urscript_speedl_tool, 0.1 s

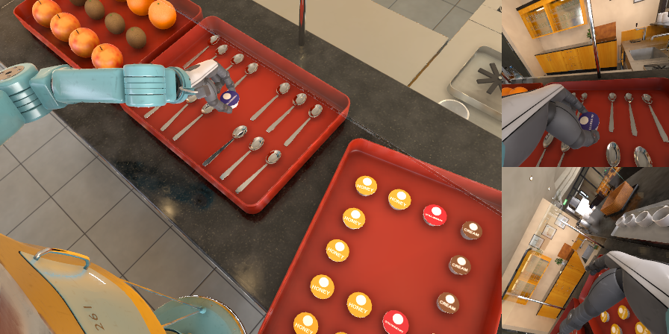R 130 473 -19, -26 -8 96, 91 30 27, 96, tips 15 -12 123, 21 106 124, 4 106 125. L -103 648 492, 45 89 -6, -14 0 -99, 20, tips 15 -23 124, 15 -71 125, 6 -45 65. Camera 720, -8 89 45, 100 9 0

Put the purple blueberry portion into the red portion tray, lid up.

speedl(in_tool([0.000, 0.000, 0.000, 0.00, 0.00, 0.00]), a=5) # right
rq_move(0) # right
set_thumb([0.000, 0.000, 0.000]) # right
set_index([0.000, 0.000, 0.000]) # right
set_middle([0.000, 0.000, 0.000]) # right
speedl(in_tool([0.010, 0.005, -0.010, 0.00, 0.00, 0.00]), a=5) # left
rq_move(244) # left
set_thumb([0.000, 0.000, 0.000]) # left
set_index([0.000, 0.000, 0.000]) # left
set_middle([0.000, 0.000, 0.000]) # left
